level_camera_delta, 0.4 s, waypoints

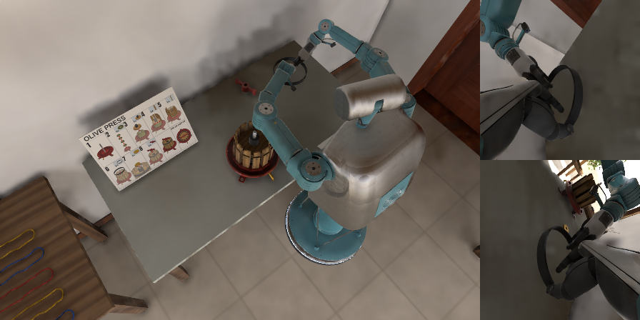R 317 1300 1193, -27 94 22, -62 0 -78, 17, tips 15 24 125, 15 67 125, 6 44 74. L 232 1303 1088, -27 94 20, -61 -1 -79, 17, tips 15 -24 125, 15 -68 125, 7 -43 75. Base. Camera 2107, 1 90 43, 100 -1 0

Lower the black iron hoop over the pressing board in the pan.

R483454464499500500484t501516496i500500500m500500500 L488453469501501500484t501484496i500501500m500500499 B500499500
